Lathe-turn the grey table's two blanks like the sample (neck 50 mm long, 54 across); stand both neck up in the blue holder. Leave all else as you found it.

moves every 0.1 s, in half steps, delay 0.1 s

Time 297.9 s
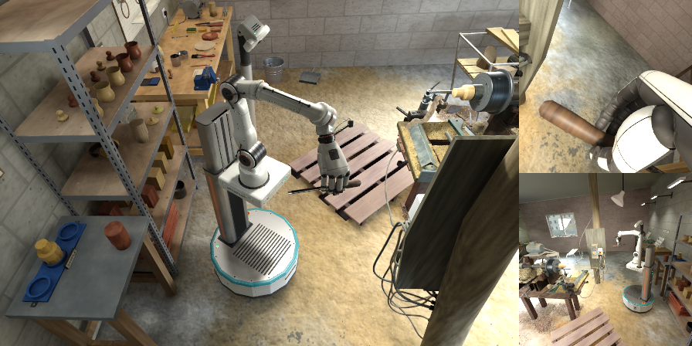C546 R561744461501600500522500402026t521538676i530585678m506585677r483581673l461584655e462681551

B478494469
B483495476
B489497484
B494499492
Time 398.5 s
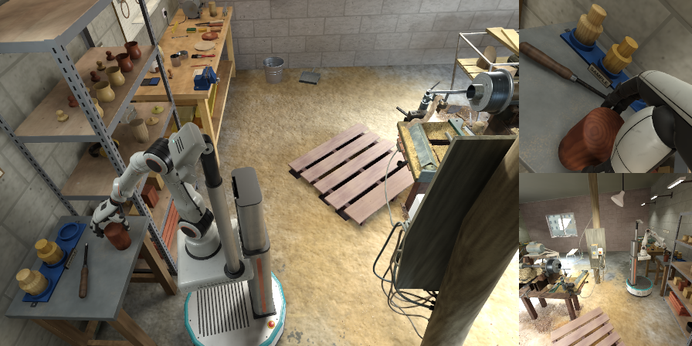C546 R308816466500600500402501481097t522508677i534627678m509625678r486557593l470555585e408681448

Rt500504500i500496500m500495500
R502498499t500499500i500496500m500495500
Rt500499500i500496500m500495500
Ri500496500m500495500
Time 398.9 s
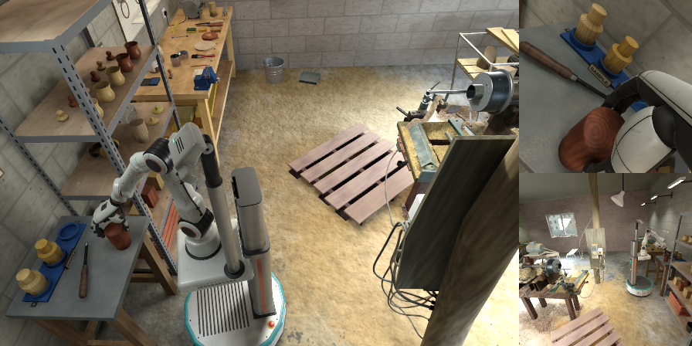C546 R308817466500600500402500481088t522511677i534622678m509618678r486557593l470555585e408681448

Ri500496500m500495500
Ri500496500m500501500
Ri500495500m500501500
Ri500495500
Rt500505500i500498500m500498500
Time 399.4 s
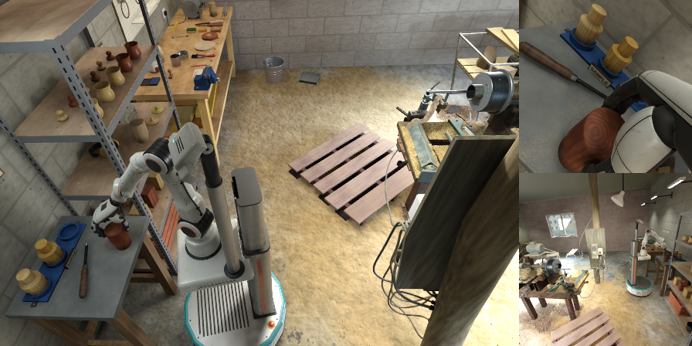C546 R308817466500600500402500481085t521510677i534616678m509617678r486557593l470555585e408681448

Rt501517500i499493500m500492499r500500497l500501497
Rt501527498i499488499m499487498r500500496l501500496
Rt502530497i499486498m499487497r500500496l501501496
R500496500498500501500t502531497i499484498m500485497r500500496l501501496
R500482500r500501496l501501496
